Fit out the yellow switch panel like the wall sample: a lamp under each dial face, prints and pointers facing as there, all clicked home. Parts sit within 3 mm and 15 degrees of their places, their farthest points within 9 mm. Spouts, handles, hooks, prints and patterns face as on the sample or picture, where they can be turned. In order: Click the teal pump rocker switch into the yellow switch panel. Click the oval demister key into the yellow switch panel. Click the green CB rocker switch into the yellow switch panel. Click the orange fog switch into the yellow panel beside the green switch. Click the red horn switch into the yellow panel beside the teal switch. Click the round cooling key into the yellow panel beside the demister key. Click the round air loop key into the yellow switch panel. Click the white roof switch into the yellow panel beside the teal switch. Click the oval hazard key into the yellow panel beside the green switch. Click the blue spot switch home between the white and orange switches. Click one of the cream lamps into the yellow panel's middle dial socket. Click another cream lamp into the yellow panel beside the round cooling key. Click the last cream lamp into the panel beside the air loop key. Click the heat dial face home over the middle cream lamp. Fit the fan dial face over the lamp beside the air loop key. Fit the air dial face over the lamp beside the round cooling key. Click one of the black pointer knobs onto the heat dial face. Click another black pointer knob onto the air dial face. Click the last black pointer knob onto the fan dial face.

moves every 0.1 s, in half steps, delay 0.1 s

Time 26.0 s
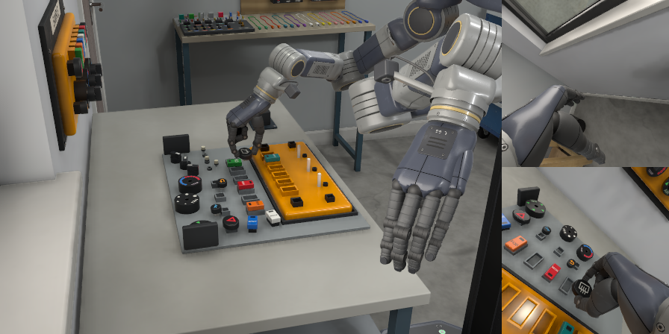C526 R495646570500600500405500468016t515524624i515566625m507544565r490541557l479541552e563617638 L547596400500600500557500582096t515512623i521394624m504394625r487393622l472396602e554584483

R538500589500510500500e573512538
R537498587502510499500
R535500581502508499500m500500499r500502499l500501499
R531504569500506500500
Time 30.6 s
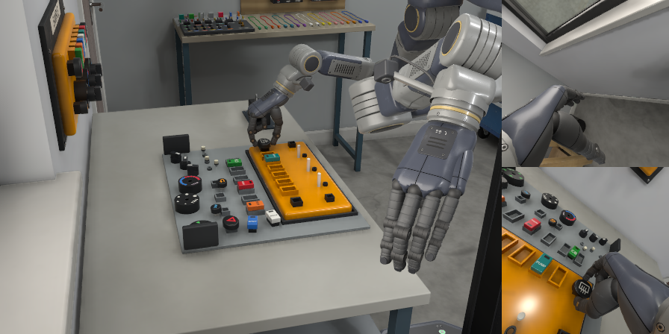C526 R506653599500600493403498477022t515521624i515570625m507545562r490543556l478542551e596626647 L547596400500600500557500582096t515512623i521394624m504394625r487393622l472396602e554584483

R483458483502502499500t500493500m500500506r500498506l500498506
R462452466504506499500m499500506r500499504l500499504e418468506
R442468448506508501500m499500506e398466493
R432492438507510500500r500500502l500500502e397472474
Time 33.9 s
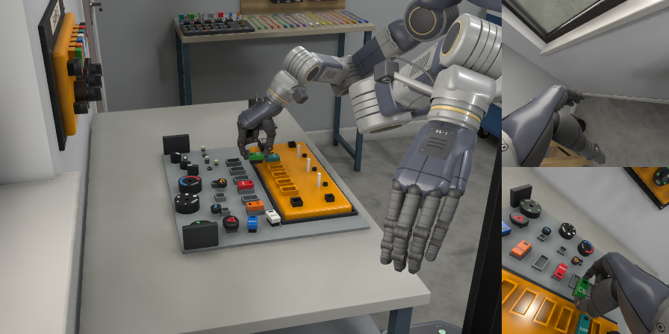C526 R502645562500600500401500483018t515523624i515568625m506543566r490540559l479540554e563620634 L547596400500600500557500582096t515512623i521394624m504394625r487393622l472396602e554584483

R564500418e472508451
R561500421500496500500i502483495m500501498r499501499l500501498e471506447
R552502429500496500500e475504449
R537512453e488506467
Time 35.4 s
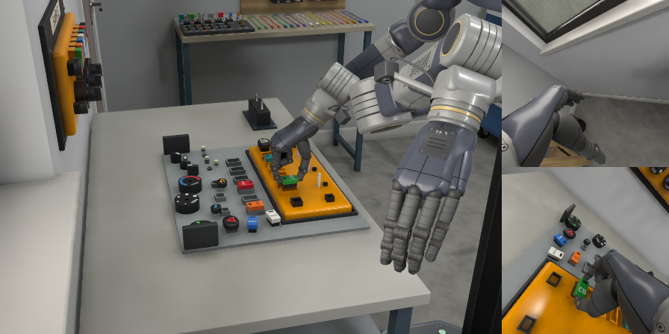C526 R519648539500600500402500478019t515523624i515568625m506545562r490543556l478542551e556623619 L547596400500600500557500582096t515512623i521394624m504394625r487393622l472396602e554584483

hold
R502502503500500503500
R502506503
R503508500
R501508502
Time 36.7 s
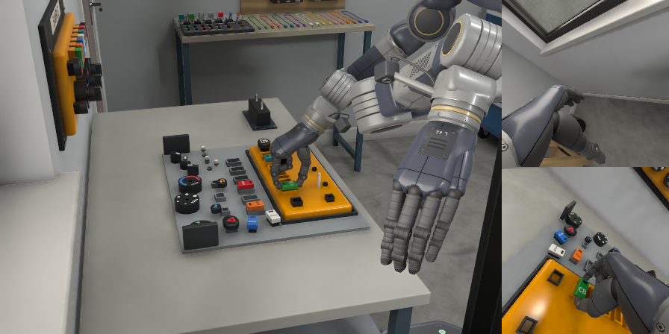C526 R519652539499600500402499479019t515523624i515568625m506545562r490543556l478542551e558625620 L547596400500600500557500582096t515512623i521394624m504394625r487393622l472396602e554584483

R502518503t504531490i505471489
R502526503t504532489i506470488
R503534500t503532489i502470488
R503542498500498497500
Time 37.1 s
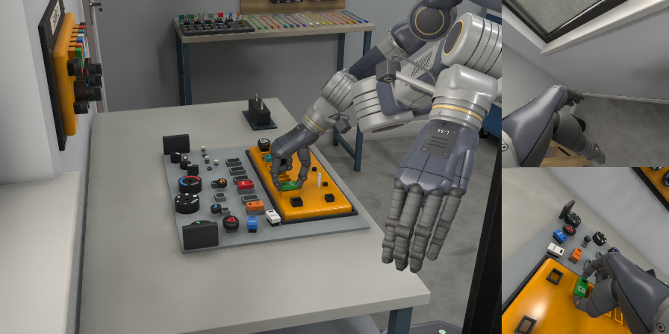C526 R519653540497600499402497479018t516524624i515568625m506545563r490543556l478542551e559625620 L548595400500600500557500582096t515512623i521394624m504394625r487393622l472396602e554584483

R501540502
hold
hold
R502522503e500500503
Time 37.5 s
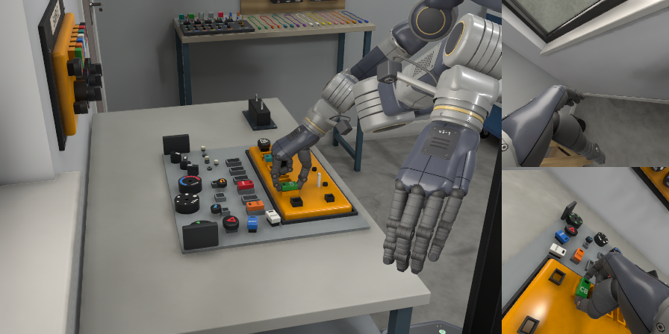C526 R519654539497600499402497479018t514524623i515568625m506545563r490543556l478542551e560626620 L548596400500600500557500582096t515512623i521394624m504394625r487393622l472396602e554584483

R502506503
R501498502
R502492503
hold
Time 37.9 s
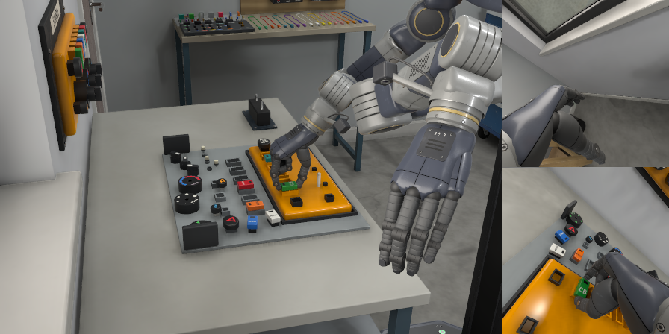C526 R518653539499600500402499479018t515523624i515568625m506545563r490543556l478542551e558625620 L546596400500600500557500582096t515512623i521394624m504394625r487393622l472396602e554584483

hold
hold
R503496500
Rt502524493i504476492
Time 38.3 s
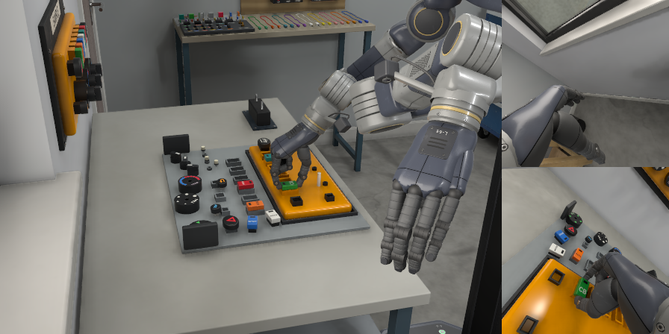C526 R519652540499600500402499479018t515524624i515568625m506545563r490543556l478542551e558625620 L547596400500600500557500582096t515512623i521394624m504394625r487393622l472396602e554584483

R501500502t501508498i501492498
R501504502t500499500i500501500
Rt500498500i500502500
Rt500497500i500503500
Rt500496500i500503500
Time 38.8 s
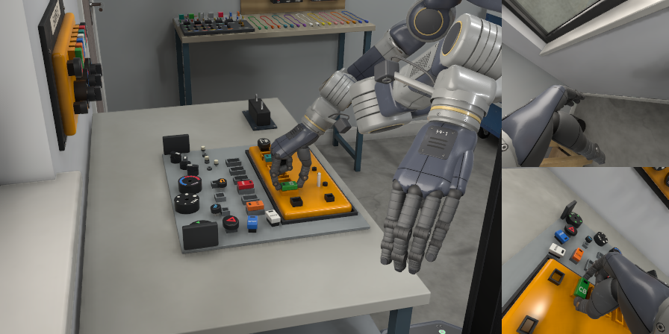C526 R519653540499600500402499479022t515521624i515571625m506545563r490543556l478542551e558625620 L547596400500600500557500582096t515512623i521394624m504394625r487393622l472396602e554584483

R501498502t500489500i500512500m500499505r500498503l500500503
R503486500i500510500m500500506r500497504l500499503
R499472498t500494500i500507500m500500506r500499505l501498506
R485456489m500499505r500499503l500499503
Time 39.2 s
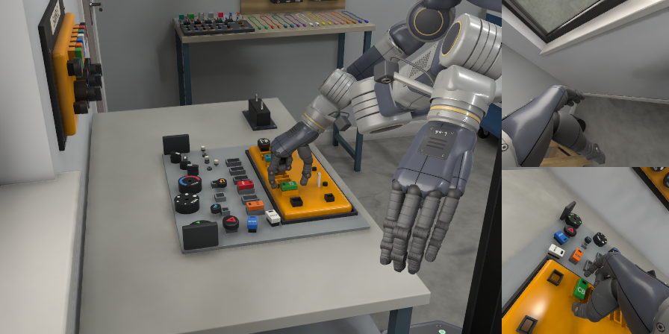C526 R519651540499600500402499479037t515511624i515582625m506545568r490541559l478541554e558625620 L547596400500600500557500582096t515512623i521394624m504394625r487393622l472396602e554584483

R466448478m500499504r500500502l500500503
R443466463m500499503r500500502l500500502e450460462
R427492452502498499500m500500502r500500502e455462459
R434522457r500500502e473480463
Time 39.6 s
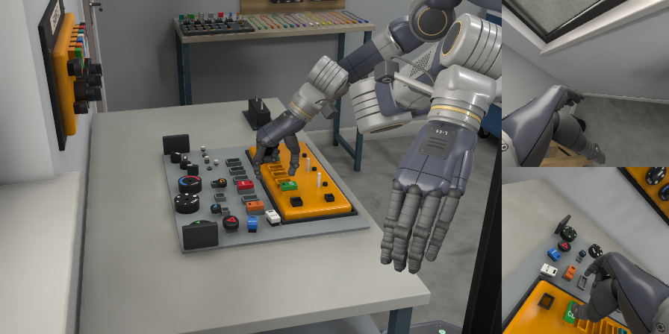C526 R509643533499600500402499479038t515510624i515583625m506544573r490541563l478540558e549618614 L547596400500600500557500582096t515512623i521394624m504394625r487393622l472396602e554584483

R452542468r500500502l501500501
R475542486498500501500r500500502
R495534496
R502520503r500500501l500499501
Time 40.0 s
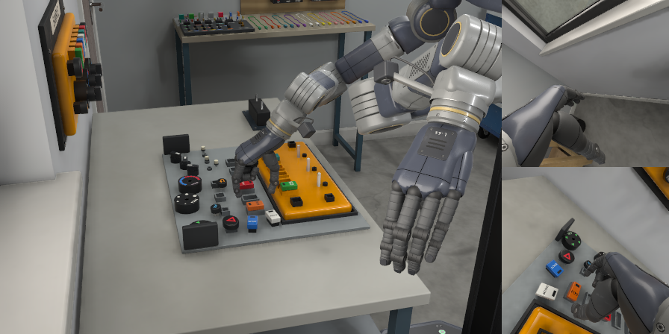C526 R499651527500600501402500478038t515510624i515583625m506544574r490540565l479540559e546616607 L547596400500600500557500582096t515512623i521394624m504394625r487393622l472396602e554584483

hold
hold
hold
R503510500t500506500i500495500
R503522500
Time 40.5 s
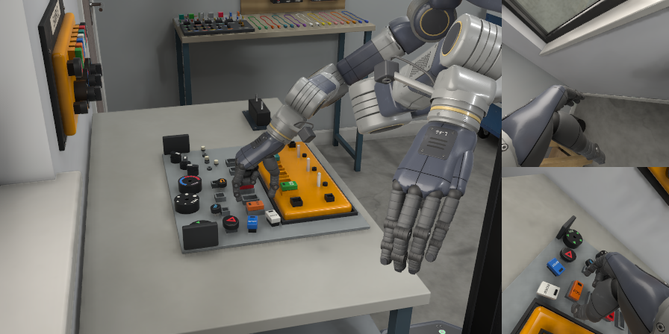C526 R500652527500600500402500478038t515510624i515583625m506544574r490540566l479539560e547618608 L547596400500600500557500582096t515512623i521394624m504394625r487393622l472396602e554584483

R501524502i500495500
R501520502t500504500i500495500
R501512502i500495500
Rt500503500i500495500
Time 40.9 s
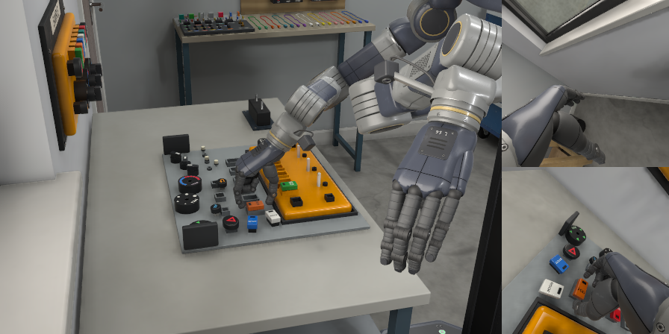C526 R500657527500600500402500478029t515517624i515576625m506544574r490540566l479539560e549620608 L547596400500600500557500582096t515512623i521394624m504394625r487393622l472396602e554584483

Rt500503500i500495500
R503498500t500504500i500495500
Ri500495500
Rt500504500i500499500
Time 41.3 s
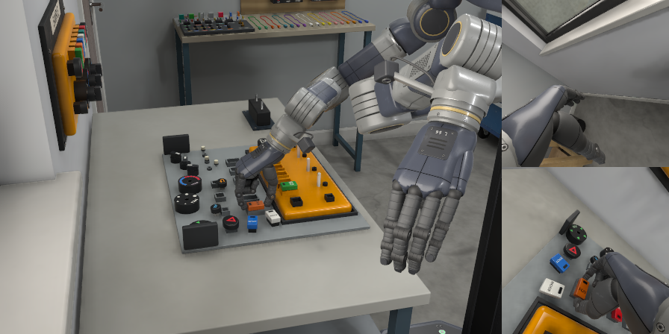C526 R500658527500600500402500478022t515520624i515571626m506544574r490540566l479539560e549620608 L547596400500600500557500582096t515512623i521394624m504394625r487393622l472396602e554584483

Rt500502500i500496499
R501496502t501508499i501489498m500500498r500500498l500501498
R501484502t501514497i502483496m500500497r500500497l501500497
R504466505t501517496i502483495m500500497r500500497l501501497e488484504
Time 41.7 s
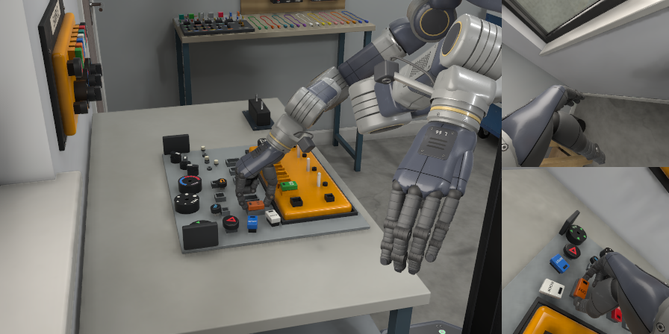C526 R499657527500600500402500478020t515522624i515569626m506544573r490540565l478539559e549620608 L547596400500600500557500582096t515512623i521394624m504394625r487393622l472396602e554584483

R513444515t501518496i502482495m500500497r500500497l501501497e487480512
R525432531m500500497r500500497e492484523
R545448554m500500497r500500497l500500498e512502543
R559474574m500500497r500500497l500500498e534518560
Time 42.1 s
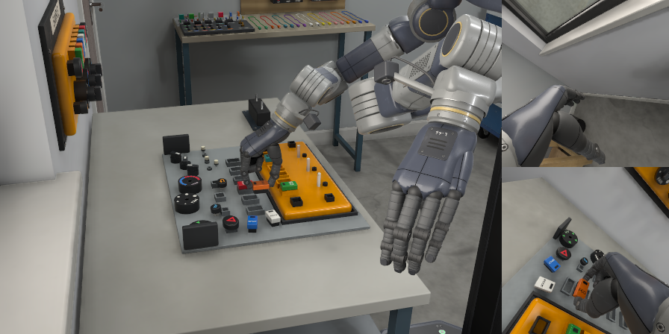C526 R503645532499600500402499478019t515522624i515568625m506544569r490540561l479540555e547617610 L547596400500600500557500582096t515512623i521394624m504394625r487393622l472396602e554584483

R562494578e550526565
R556508570m500500497r500501497l500501498e557528557
R536522546e547524537
R518528521e530516520
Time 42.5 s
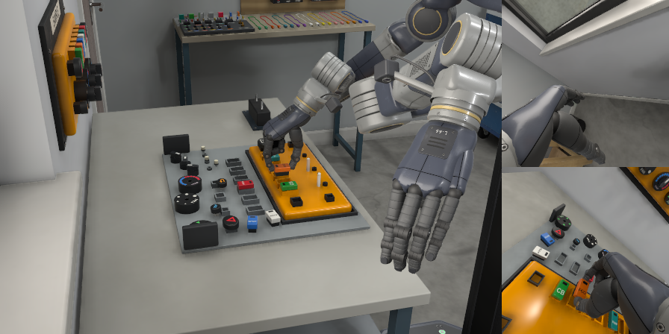C526 R516645547499600500402499478019t515522624i515568625m507544565r490541558l479541553e557622624 L547596400500600500557500582096t515512623i521394624m504394625r487393622l472396602e554584483

R508518507m500501498r499501499l500501499
hold
hold
Rr500501499
hold
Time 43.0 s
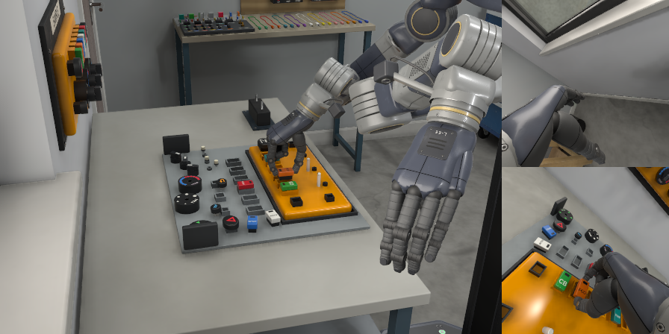C526 R517648549500600500402500478019t515522624i515568625m507545563r490542556l478542551e561624626 L547596400500600500557500582096t515512623i521394624m504394625r487393622l472396602e554584483

R498502501499500498500
R498506501496498498500
R498508501
R501508502
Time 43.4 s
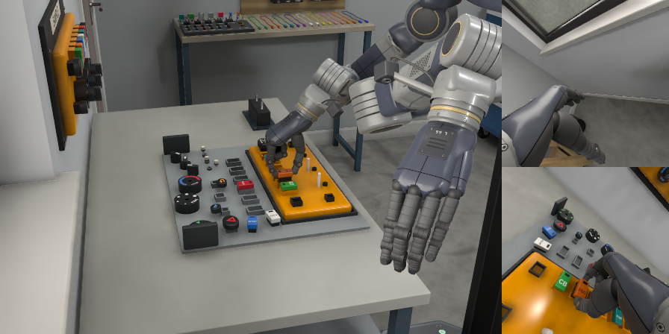C526 R516649549501600499403500477019t515522624i515568625m507545563r490543556l478542551e562624627 L547596400500600500557500582096t515512623i521394624m504394625r487393622l472396602e554584483

R503508500
R503508500
R501510502
R501510502
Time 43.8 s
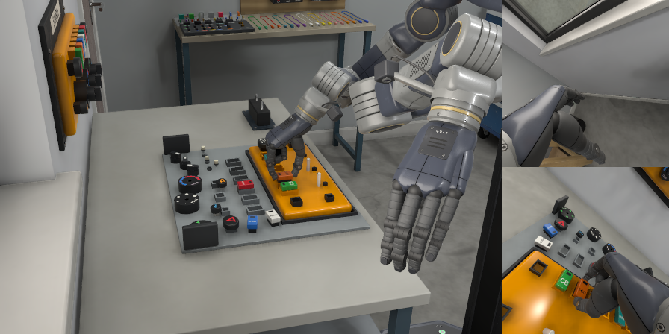C526 R516651549501600499403500477019t515522624i515568625m507545563r490543556l478542551e563625627 L547596400500600500557500582096t515512623i521394624m504394625r487393622l472396602e554584483

hold
hold
R501504502t501522494i504479493
R501510502t502531490i505471489
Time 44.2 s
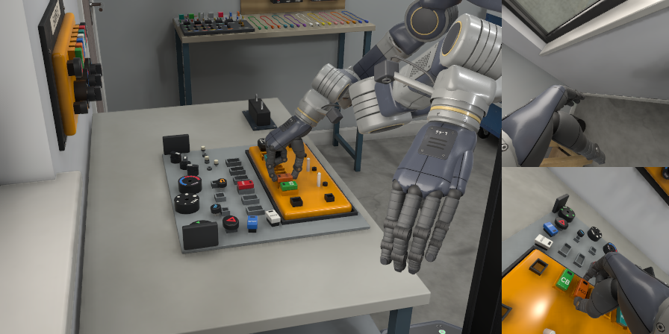C526 R516652549501600499403500477019t515522624i515567625m507545563r490543556l478542551e564626627 L547596400500600500557500582096t515512623i521394624m504394625r487393622l472396602e554584483

R501516502t502532489i505470488
R501524502
R501534502
R502540499t503531490i502470488
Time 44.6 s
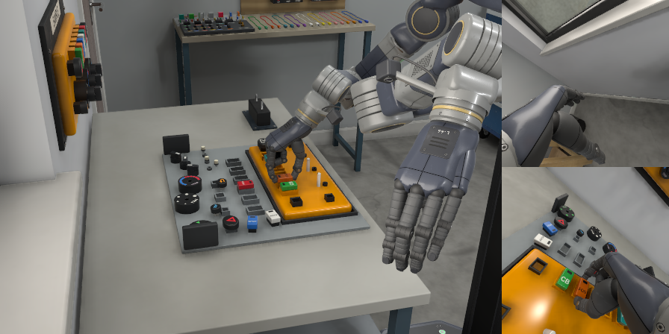C526 R516653549499600498403499478018t516522624i519567625m507545563r490543556l478542551e565626628 L548595400500600500557500582096t515512623i521394624m504394625r487393622l472396602e554584483

R503540498
hold
hold
hold
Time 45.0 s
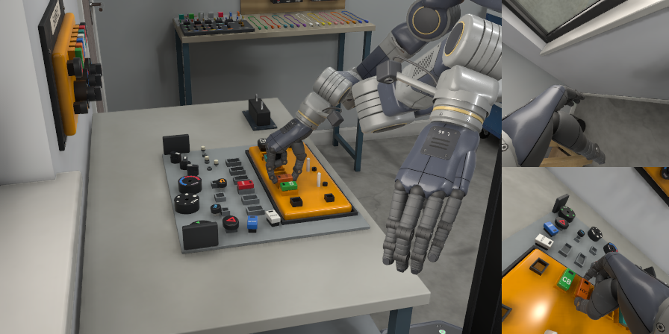C526 R516653548499600498403499477019t514522623i515566625m507545563r490543556l478542551e566627627 L548596400500600500557500582096t515512623i521394624m504394625r487393622l472396602e554584483

R501520502
R501506502e493496500
R501498502
R504492502
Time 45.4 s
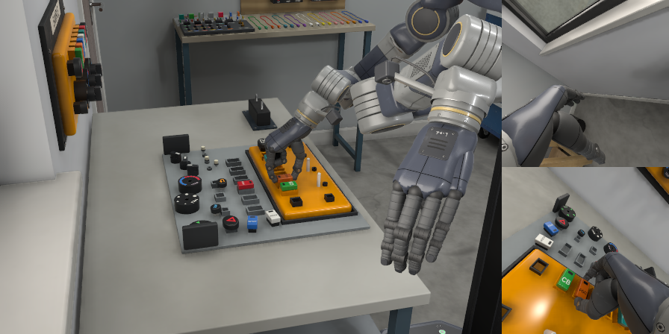C526 R516653549501600499403500477019t514522624i515566625m507545563r490543556l478542551e564626627 L547596400500600500557500582096t515512623i521394624m504394625r487393622l472396602e554584483

R504492502
hold
hold
hold
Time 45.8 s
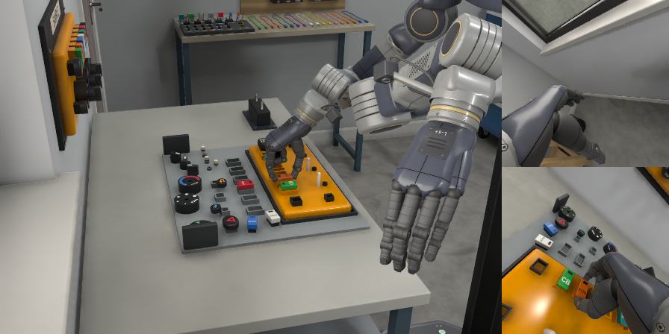C526 R516652549501600499403500477019t515522624i515567625m507545563r490543556l478542551e564626627 L547596400500600500557500582096t515512623i521394624m504394625r487393622l472396602e554584483

hold
R501502502t502518496i503482495
R501504502t500502500i500498500
Rt500499500i500501500
R503502500t500498500i500502500
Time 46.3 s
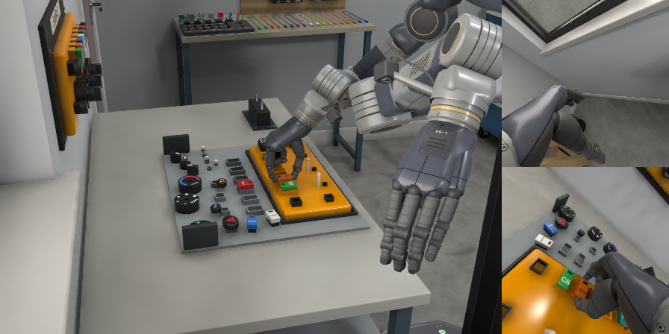C526 R516652549500600498403500477020t515521624i515568625m507545563r490543556l478542551e564626627 L547596400500600500557500582096t515512623i521394624m504394625r487393622l472396602e554584483

Rt500497500i500503500
R503498500t500494500i500507500m500499502r500499502l500499501
R501488502t500490500i500513500m500499506r500499504l500498503
R498474501t500493500l501497504
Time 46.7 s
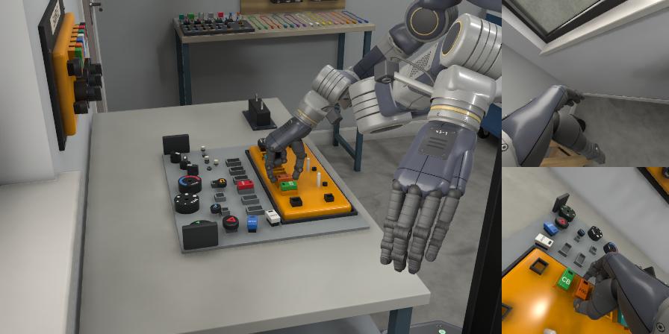C526 R516653549501600499403500477026t514517624i515572626m507545563r490542556l478542551e564626627 L547596400500600500557500582096t515512623i521394624m504394625r487393622l472396602e554584483

R481458504m500500506r500499506l501499505
R460450507m500500506
R434466508501502502500r500499505l500500503e459464495
R418492510r500500502e466468498
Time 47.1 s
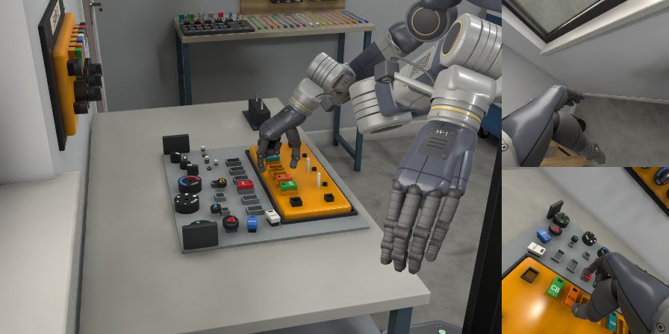C526 R511644549501600499403500477038t514510624i515583626m507544571r490541563l479540557e559622626 L547596400500600500557500582096t515512623i521394624m504394625r487393622l472396602e554584483

R427520512r500500502l500500502
R445540510500500500500
R472542506
R491532501
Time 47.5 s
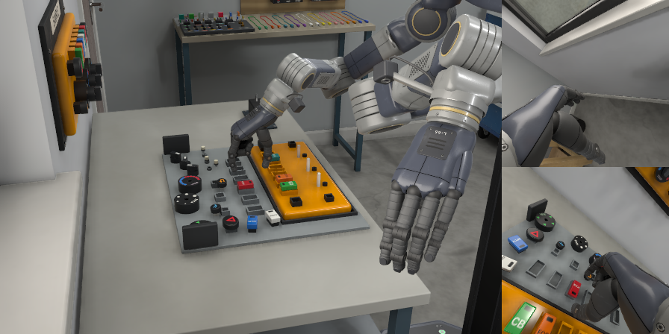C526 R495648551501600500402501478038t515510624i515583626m507544574r490540566l478539559e555619626 L547596400500600500557500582096t515512623i521394624m504394625r487393622l472396602e554584483

R501518502
hold
hold
hold
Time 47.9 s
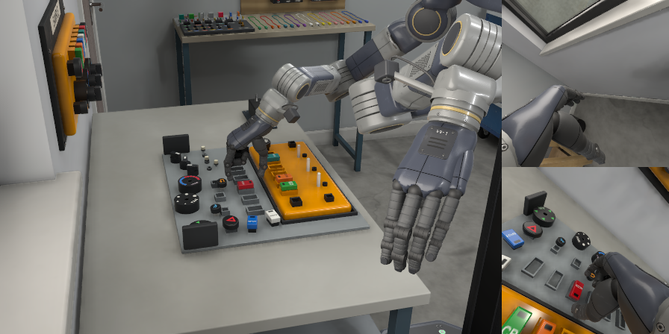C526 R494652552500600500402500478038t515510624i515583626m507544574r490540566l478539560e556620625 L547596400500600500557500582096t515512623i521394624m504394625r487393622l472396602e554584483

R500510500t500505500i500495500
R500522500501500502500
R503524500t500505500i500495500
R503520500t500504500i500495500
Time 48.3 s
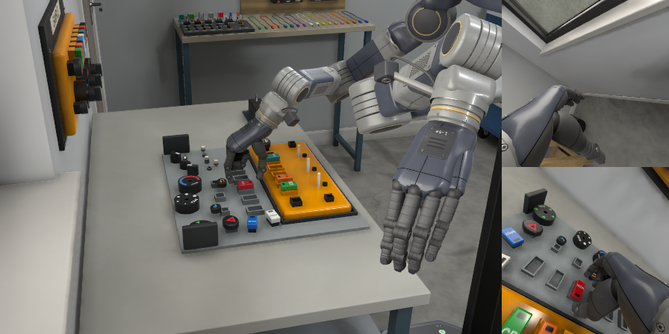C526 R494655552500600500402500478033t515514624i515579626m507544574r490540566l478539560e557621625 L547596400500600500557500582096t515512623i521394624m504394625r487393622l472396602e554584483

R501512502t500503500i500494500
Rt500503500i500494500
Rt500504500i500494500
Ri500494500
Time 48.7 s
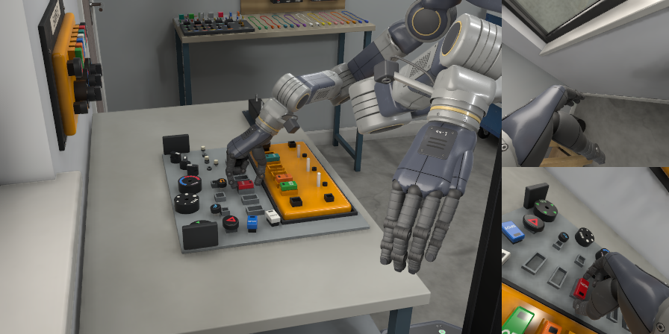C526 R494658552500600500402500478026t515518624i515573626m507544574r490540566l478539560e559623625 L547596400500600500557500582096t515512623i521394624m504394625r487393622l472396602e554584483

Rt500504500i500494500
Rt500504500i500499499
Rt501502500i501495499
R503496500t501509498i502488497m500500498r500500498l501500498
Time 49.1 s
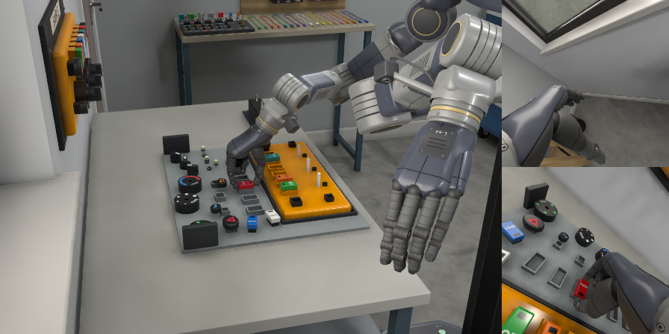C526 R494658552500600500402500478021t515521624i515569626m507544574r490540566l478539560e558623625 L547596400500600500557500582096t515512623i521394624m504394625r487393622l472396602e554584483

R503484500t501515497i502482496m500500497r500500497
R503470500500498500500t501517496i502481495m500500497r500500497l501500497e486484505
R505452506500484500500t501517496m500500497r500500497e487474519
R509440516500466500500m500500497r500500497l501500498e492468533
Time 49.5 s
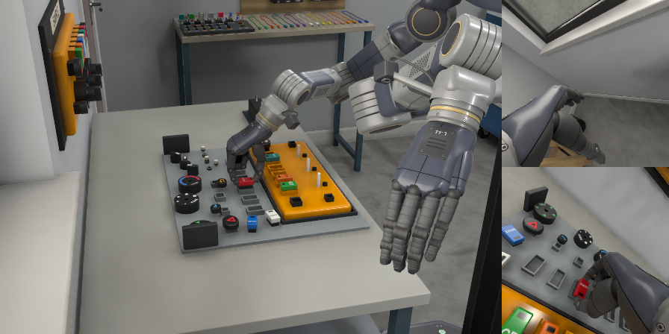C526 R494655551500600500403500477019t515521624i515567626m507544571r490540563l479540557e557621625 L547596400500600500557500582096t515512623i521394624m504394625r487393622l472396602e554584483

R511450522500448500500m500500497r500500497l500500498e503470545
R512466526500436500500m500500497r500500497l500500498e511472549
R511480529500430500500
R511490529500430500500m500500497r500501497l500501498
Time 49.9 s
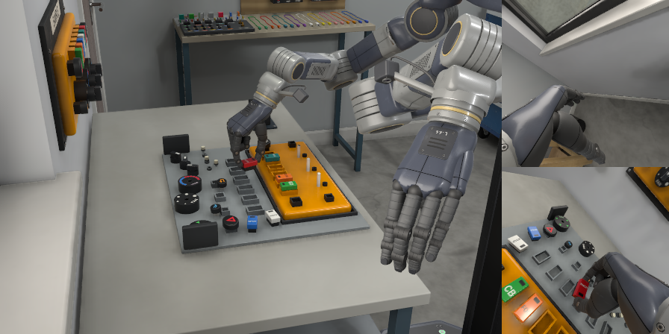C526 R496644556500600500417500444019t515522624i515567625m507544567r490540560l479540555e558615635 L547596400500600500557500582096t515512623i521394624m504394625r487393622l472396602e554584483

R512494526500430500500
R512496526500430500500
R513498528500430500500m500501498r500501499l500501498
R514500527499428498500
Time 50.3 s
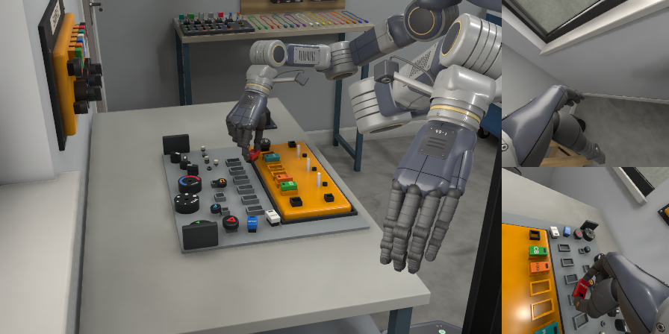C526 R498643562500600501458501409019t515522624i515567625m507544564r490541557l478541553e559610640 L547596400500600500557500582096t515512623i521394624m504394625r487393622l472396602e554584483

R513500525500428500500e473478490
R513498525498430501500r499501499e469472488
R513498525500430500500
R512498526500430500500
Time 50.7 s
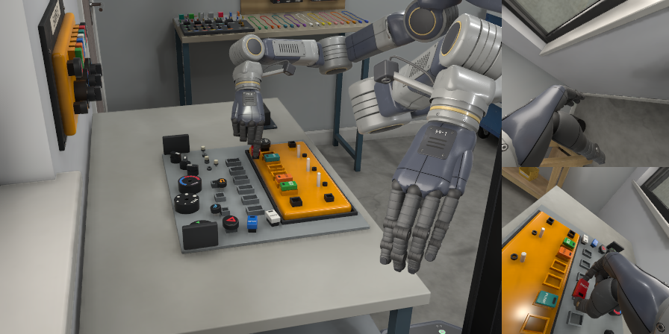C526 R501643568500600500511500401020t515522624i515567625m507545563r490542556l478541551e554606639 L547596400500600500557500582096t515512623i521394624m504394625r487393622l472396602e554584483

R512500526500430500500
R514500527501430502500
R514500527501430502500e467470472
R513498525500430500500e467462472
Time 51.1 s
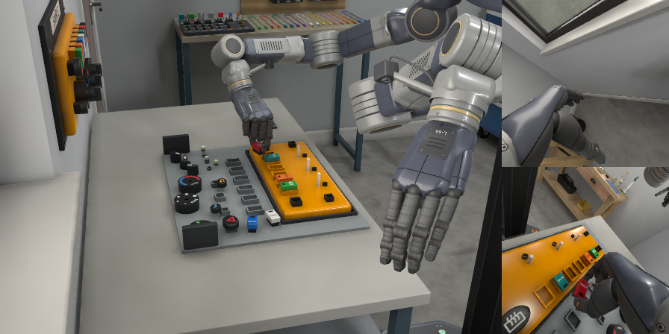C526 R503643574500600500560500420020t515522624i515567625m507545563r490542556l478541551e547601633 L547596400500600500557500582096t515512623i521394624m504394625r487393622l472396602e554584483

R512498526500430500500e468452476
R513500528501430502500e467436482
R513500528501430502500e469432481
R513500525500430500500e473434477
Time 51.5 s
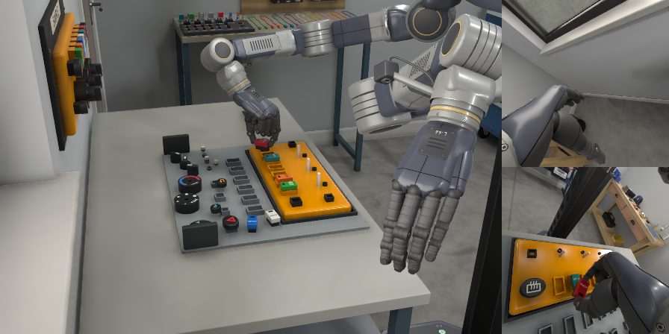C526 R505643580499600500593500463020t515522624i515567625m507545563r490542556l478541551e541590630 L547596400500600500557500582096t515512623i521394624m504394625r487393622l472396602e554584483

R512506523500436500500e479440478
R511512522500444500500e486464481
R509520516500460500500
R507524510500478500500
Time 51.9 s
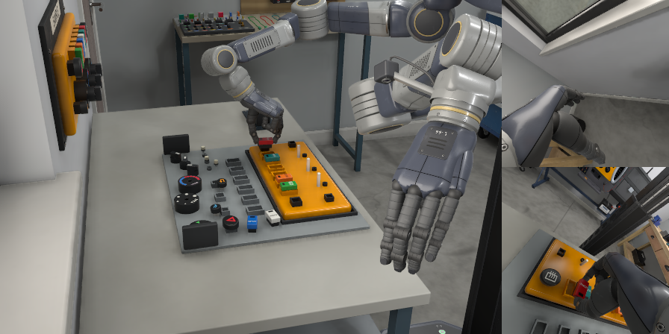C526 R508645585500600500599500511020t515522624i515567625m507545563r490542556l478541551e537578626 L547596400500600500557500582096t515512623i521394624m504394625r487393622l472396602e554584483

R504516505
R501504502501498502500
hold
hold
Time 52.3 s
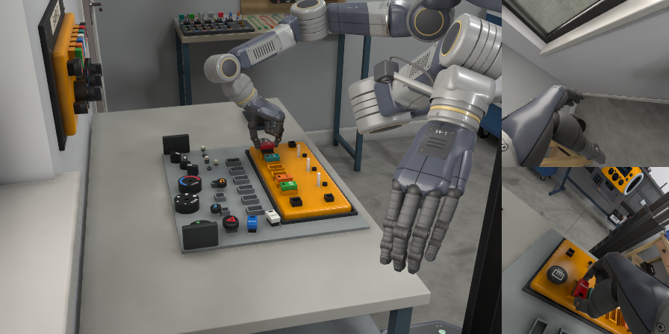C526 R508648586500600500598500522020t515522624i515567625m507545563r490542556l478541551e537579626 L547596400500600500557500582096t515512623i521394624m504394625r487393622l472396602e554584483

hold
hold
R504498499
hold
hold
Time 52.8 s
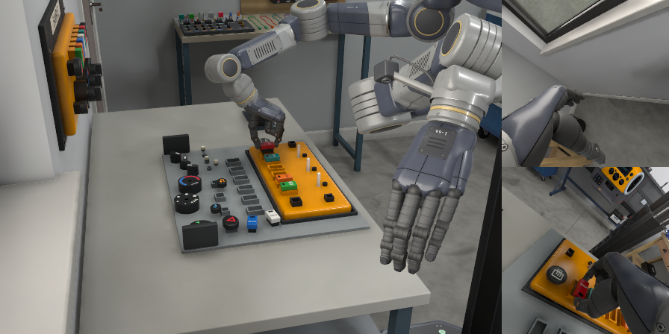C526 R508648586499600500598501521020t515522624i515567625m507545563r490542556l478541551e537579626 L547596400500600500557500582096t515512623i521394624m504394625r487393622l472396602e554584483

hold
R504502502502498499500
R507506502503496500500
R506508501
R504508499
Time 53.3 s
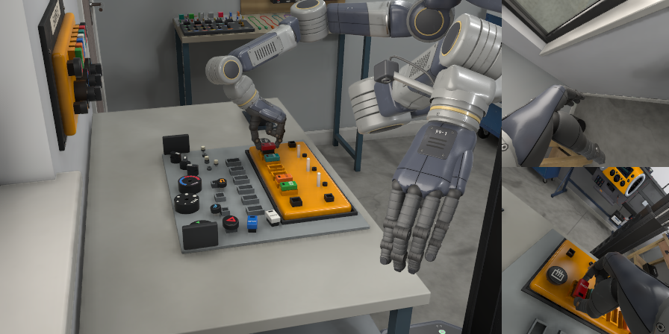C526 R509649586499600501597500523020t515522624i515567625m507545563r490542556l478541551e537579626 L547596400500600500557500582096t515512623i521394624m504394625r487393622l472396602e554584483

R503508500
R503510500
R503510500t500517496i503482495r500501500
R503508500
